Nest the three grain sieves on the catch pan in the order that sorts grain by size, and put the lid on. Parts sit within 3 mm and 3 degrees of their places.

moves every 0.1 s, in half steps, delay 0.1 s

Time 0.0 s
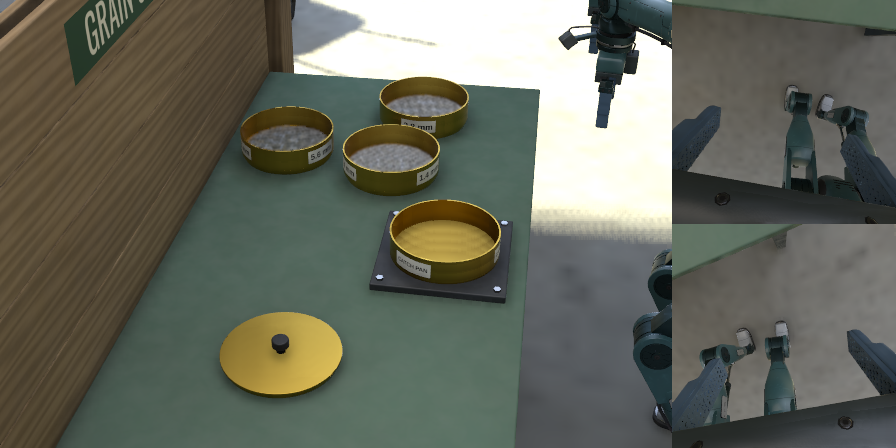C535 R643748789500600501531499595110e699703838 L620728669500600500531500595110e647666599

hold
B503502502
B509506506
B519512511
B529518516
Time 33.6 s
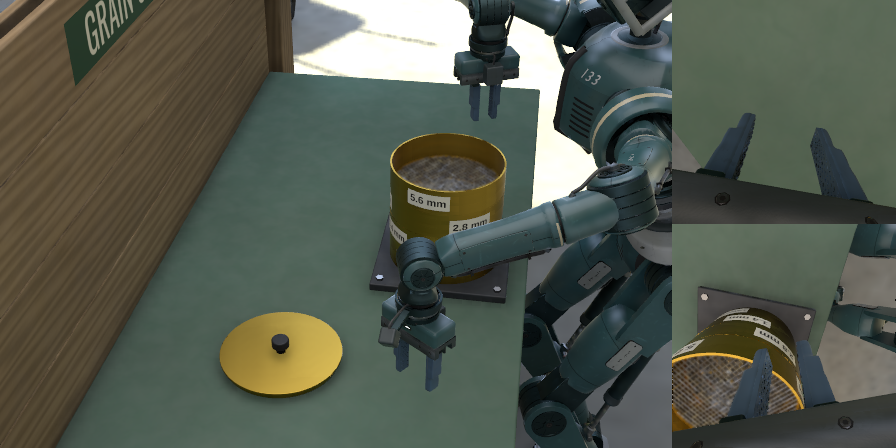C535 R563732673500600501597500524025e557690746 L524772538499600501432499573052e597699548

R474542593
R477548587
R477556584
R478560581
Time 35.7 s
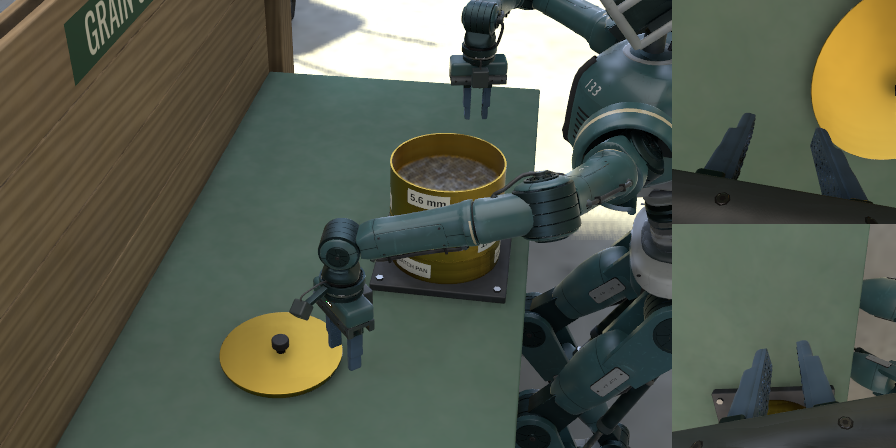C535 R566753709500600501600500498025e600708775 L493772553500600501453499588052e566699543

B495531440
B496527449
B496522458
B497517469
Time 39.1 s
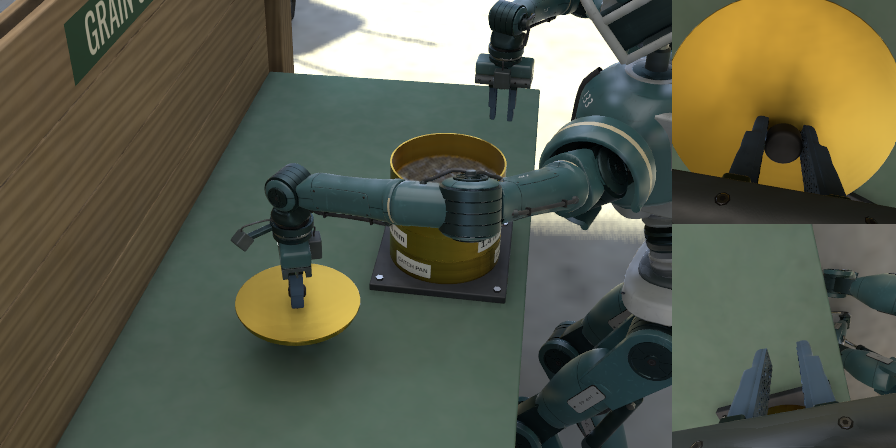C535 R578753707501600501596500474025e626708763 L478762579499600501488499599029e542697542

L551420543501522499500
L552420541500522497500
L554420543499522499500
L555422544500522500500
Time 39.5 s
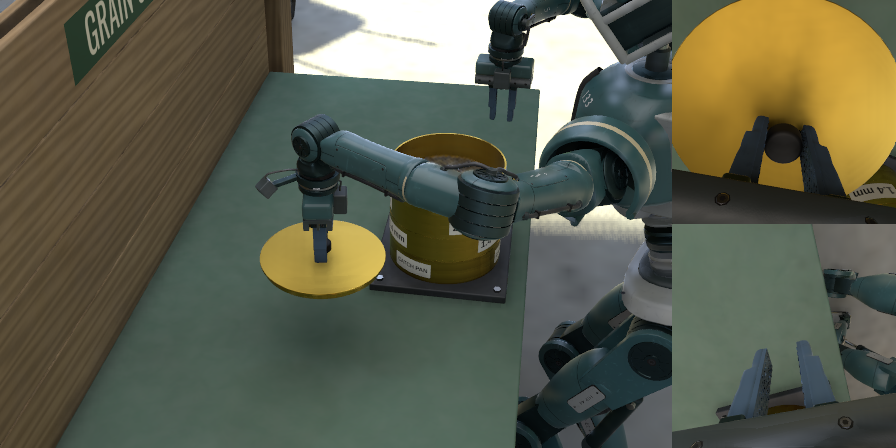C535 R578753707501600501596499474025e626708763 L489745587500600500505500600029e546694539

L559428549501524499500
L565438552501528499500
L572448556500530500500
L574460559500530500500
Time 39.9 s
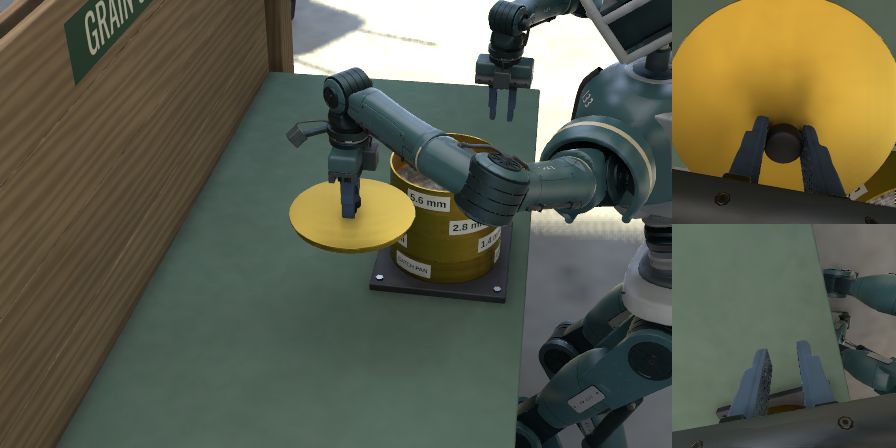C535 R578753707501600501596499474025e626708763 L502731598500600500524500597029e549688539

L577474562501532499500e501480513
L579484563501534499500
L581492563500534500500
L581494563500532500500
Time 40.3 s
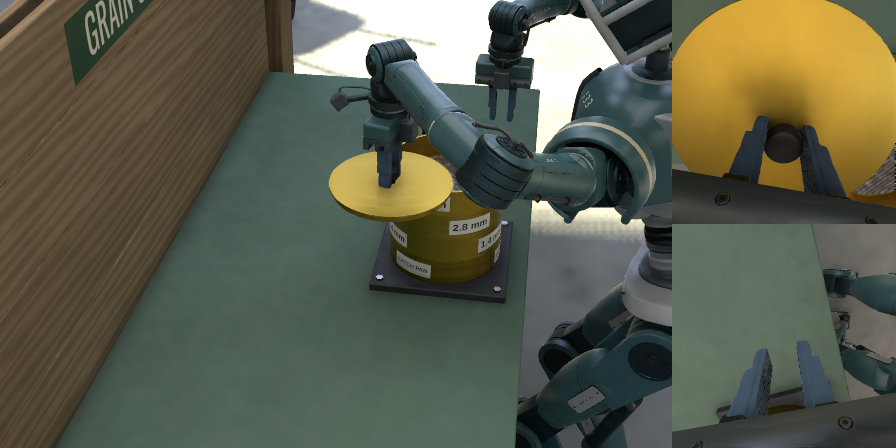C535 R578753707501600501596499474025e626708763 L519726611500600500546500589029e550683542

L583498565501534499500
L579500563501534499500
L568502555501528499500
L555502544501522499500
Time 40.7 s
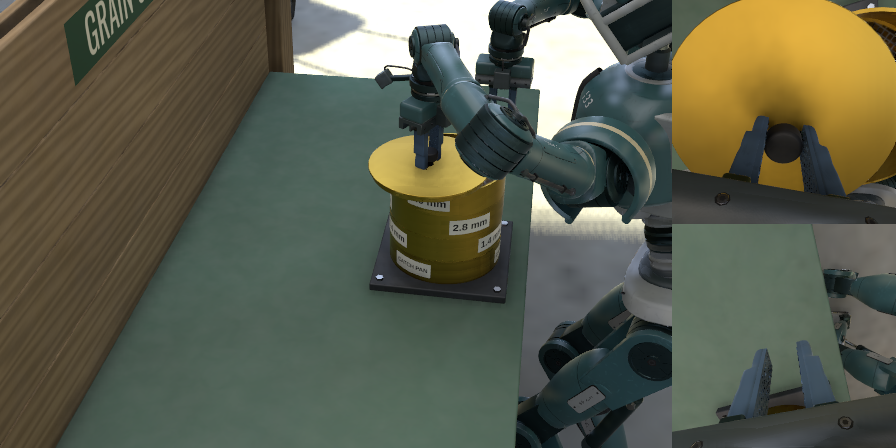C535 R578753707501600501596500474025e626708763 L536727624499600499566501575029e550675548

L529502525501512499500
L510500510
hold
hold
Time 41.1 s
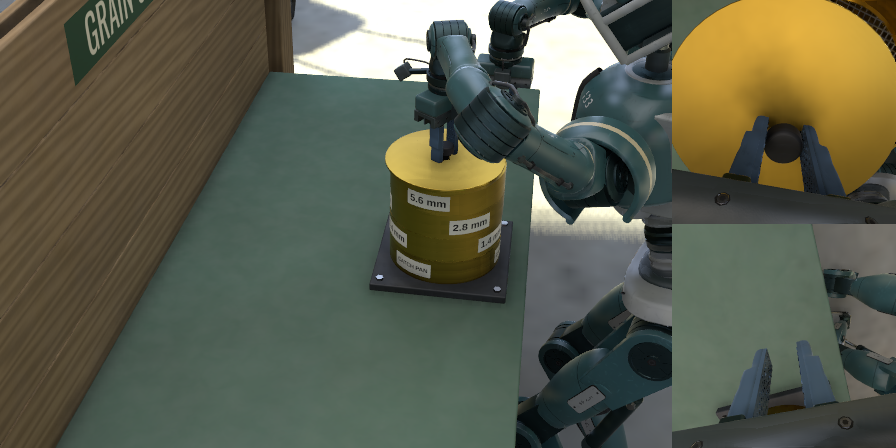C535 R578753707501600501596500474025e626708763 L542727628500600500572500570029e550671553

L507506537489500502500e488468560
L513516570479500504500e469456614
L513522567481500504500e463480603
L506522538493500501500e469510551
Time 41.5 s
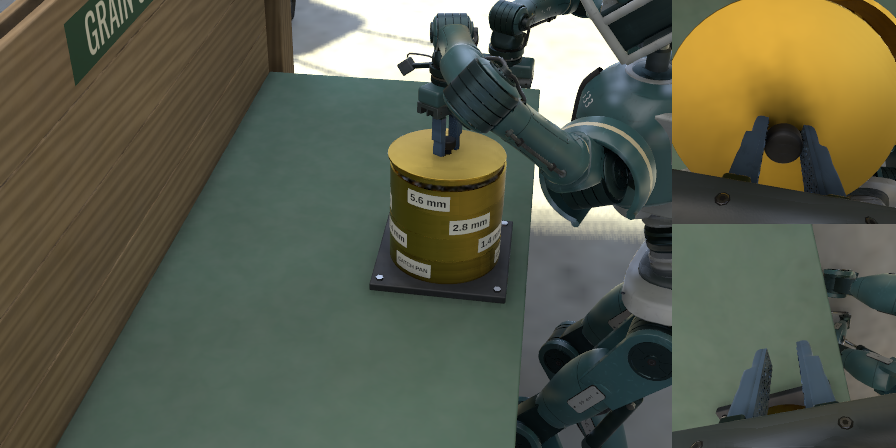C535 R578753708501600501596500474025e626708763 L544729637498599490572508569029e547665565

L502518517503500500500e480514519
L502514514507500499500
L503512509509500497500
L501512501511500498500
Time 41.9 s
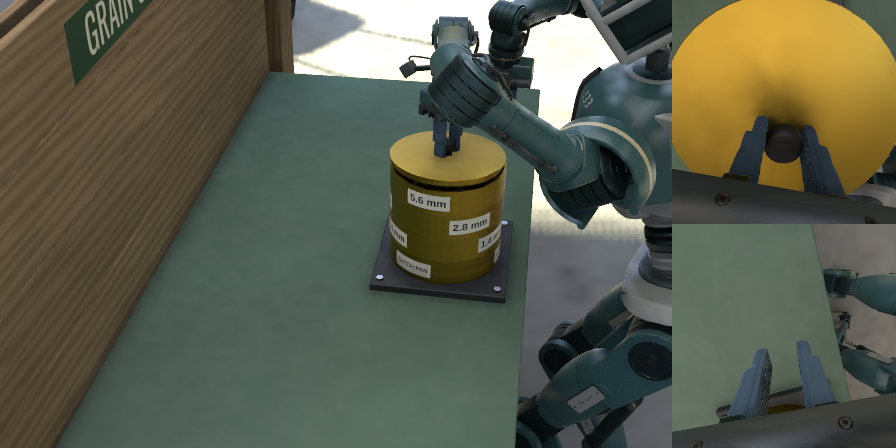C535 R578753707501600501596500474025e626708763 L545733642499600491572507569029e542667572

L499510496511500498500
L499510496510500499500
L500508497507500499500
L500506497
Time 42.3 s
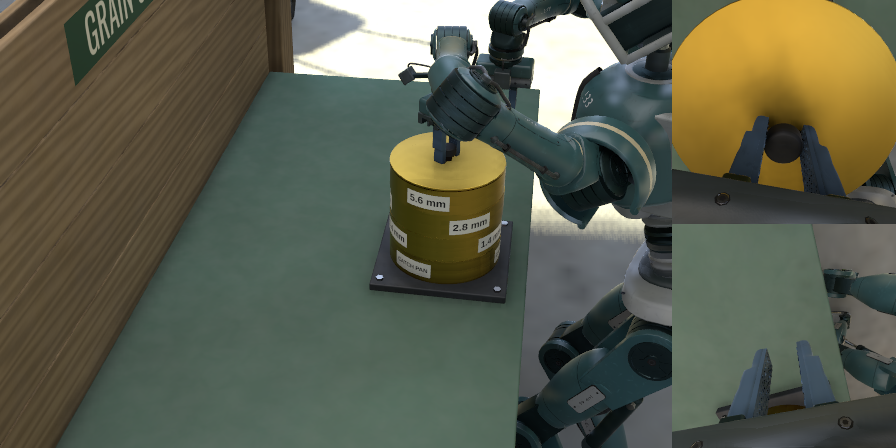C535 R578753708501600501596500474025e626708763 L544736641500600499572501570029e541670567

hold
hold
L499504499500500500519
hold
hold
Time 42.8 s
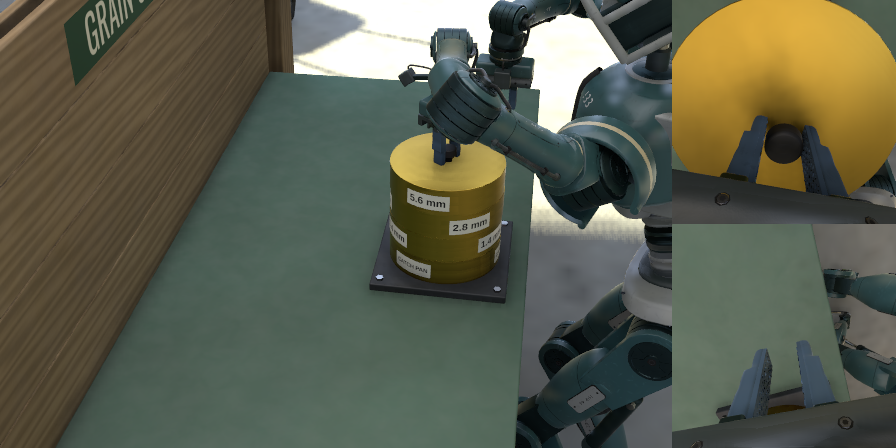C535 R578753708501600501596500474025e626708763 L544736641500600500572500570035e541671566

hold
hold
hold
L500484497500500500512
L499452496
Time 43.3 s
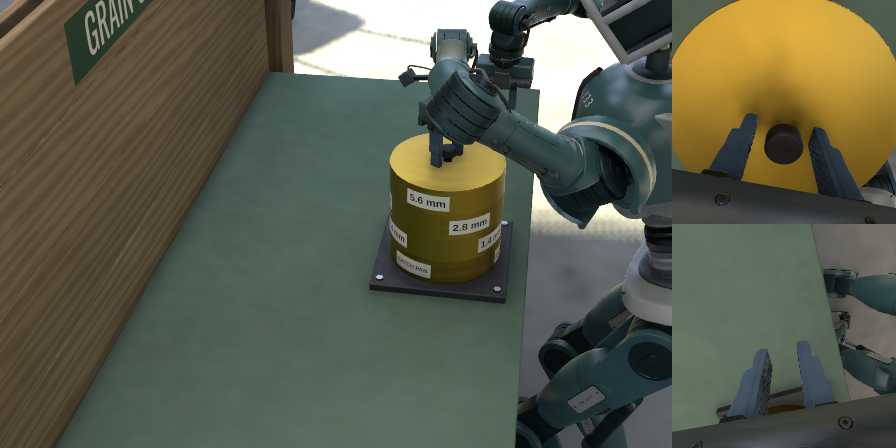C535 R578753708501600501596500474025e626708763 L544736641500600500572500570048e541671566

L495430486
L487428466
L479440443
L474456428
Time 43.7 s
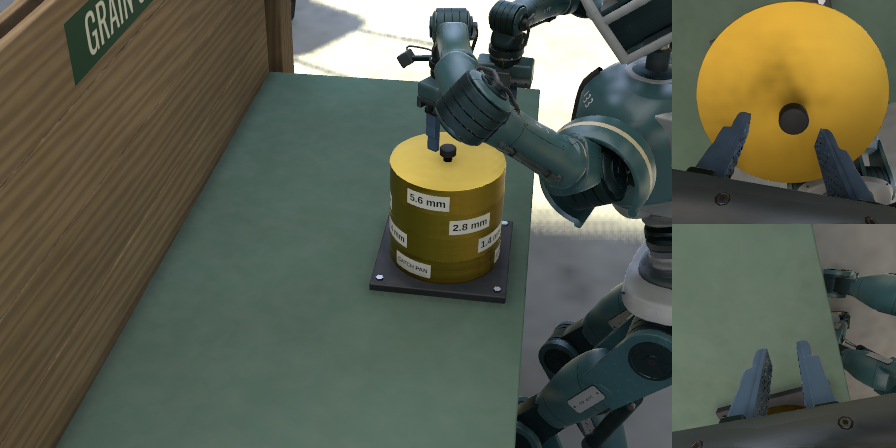C535 R578753708501600501596500474025e626708763 L543724637500600500572500570060e544670561

L474468428499500499500
L478476441
L484484460
L494492481
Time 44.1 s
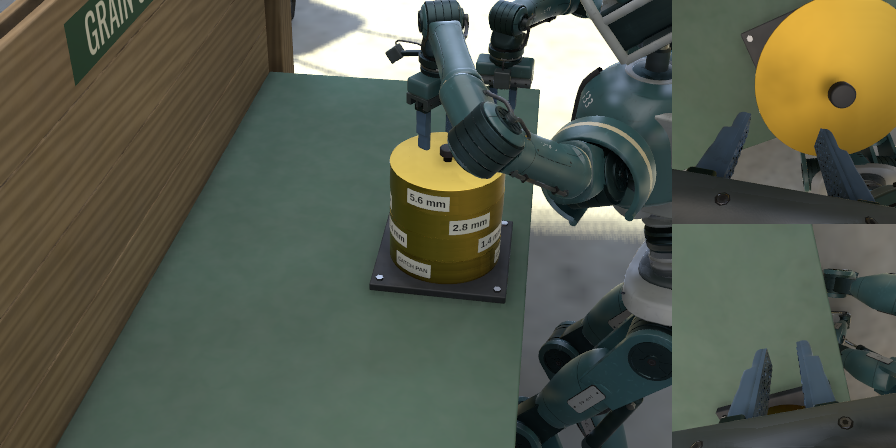C535 R578753707501600501596500474025e626708763 L538716623501600501572499570060e548676550

hold
hold
hold
hold
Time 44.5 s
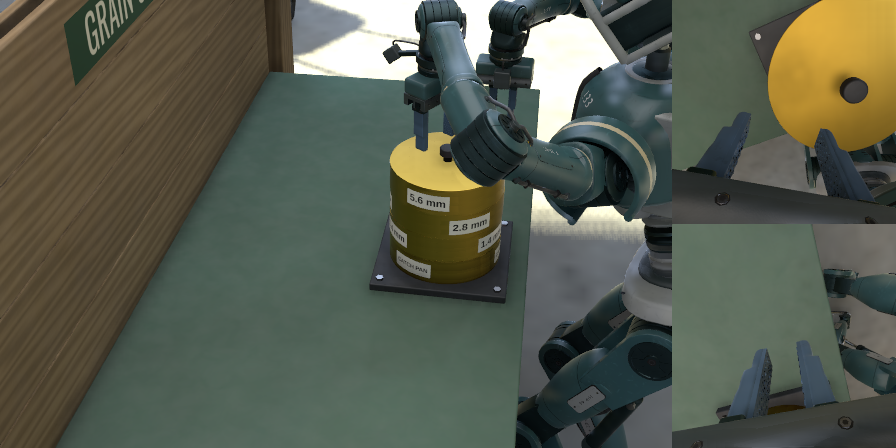C535 R578753708501600501596500474025e626708763 L537715621500600500572500570060e548677548

hold
hold
hold
hold
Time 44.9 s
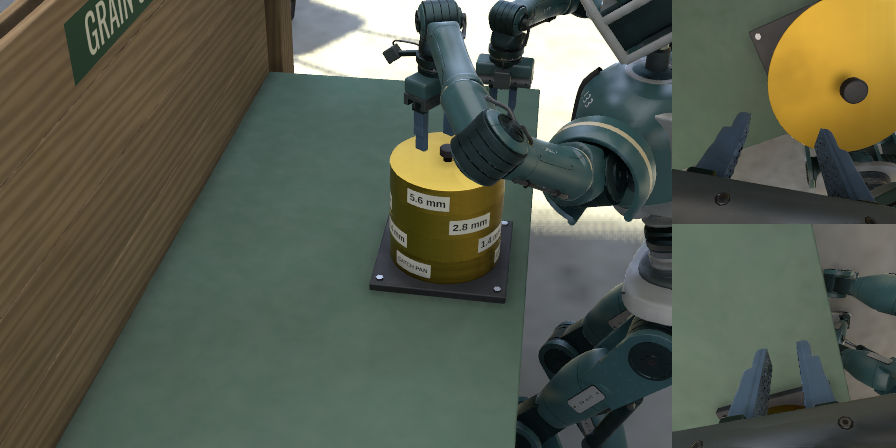C535 R578753707501600501596500474025e626708763 L537715621500600500572500570060e548677548

hold
hold
hold
hold
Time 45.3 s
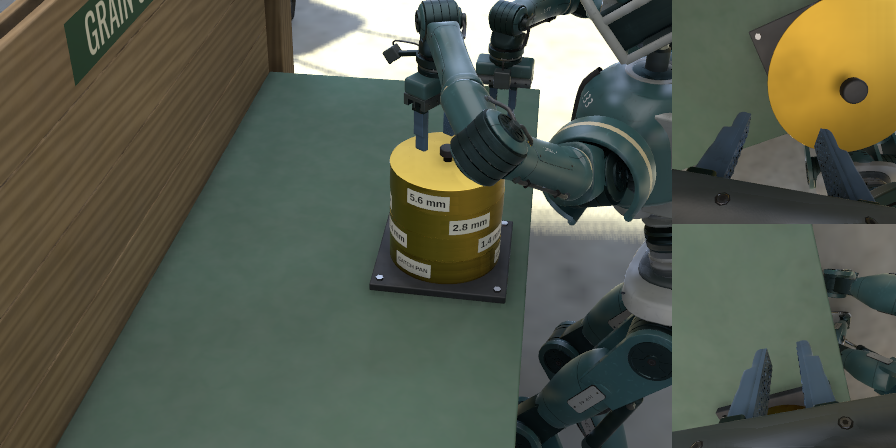C535 R578753707501600501596500474025e626708763 L537715621500600500572500570060e548677548

done
